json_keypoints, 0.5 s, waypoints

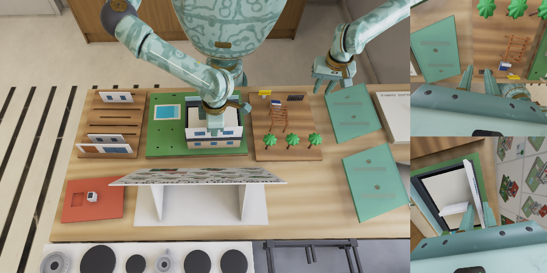R 474 6 147, 0 0 -100, 99 16 0, 20. L 300 338 172, 0 0 -100, -8 -100 0, 26. Base. Camera 915 48 878, -49 -8 -87, -13 99 -2
{"right": {"points": [474.4, 6.1, 267.3, 454.2, 2.9, 147.4, 494.1, 9.4, 147.3]}, "left": {"points": [299.0, 338.3, 291.7, 297.8, 315.5, 171.6, 301.3, 361.3, 171.7]}, "base": [0.0, 0.0, 0.000]}

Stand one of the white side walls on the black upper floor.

{"right": {"points": [479.7, -32.3, 307.3, 459.4, -36.8, 187.4, 499.3, -30.3, 187.2]}, "left": {"points": [298.7, 338.5, 292.6, 297.5, 315.7, 172.5, 301.0, 361.4, 172.6]}, "base": [0.0, -0.1, -0.001]}
